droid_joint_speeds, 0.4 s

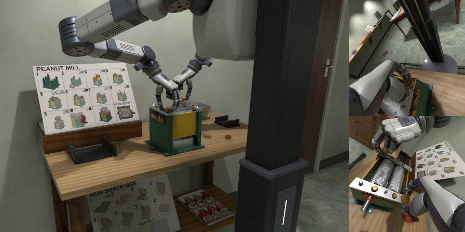R joints 67 44 -95 101 84 -38 -25, 479 -85 977, 0 -1 -100, 22 98 -1, 31, tips 14 24 124, 24 70 126, 6 69 125, -10 42 58, -22 40 53. L joints 64 37 -93 104 102 -68 -80, 357 71 978, 0 1 -100, 76 65 0, 31, tips 14 -24 124, 24 -70 126, 7 -71 126, -10 -40 61, -22 -39 55. Torso joints 876. Base. Camera -586 644 1261, 81 -52 -28, -54 -84 1

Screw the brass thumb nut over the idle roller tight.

[-0.01, -0.38, 0.20, -0.65, 0.85, -1.00, -1.99, 0.68, 0.000, 0.000, 0.000, 0.000, 0.000, 0.000, 0.000, 0.003, 0.000, 0.000, 0.001, 0.002, -0.001, 0.000, 0.003, -0.13, 0.39, -0.02, 0.46, -0.74, 0.82, 1.61, 0.67, 0.000, 0.000, 0.000, 0.000, 0.000, 0.000, 0.000, 0.000, 0.000, 0.000, 0.001, 0.003, -0.002, -0.001, 0.002, 0.000, 0.000, 0.000, 0.000]
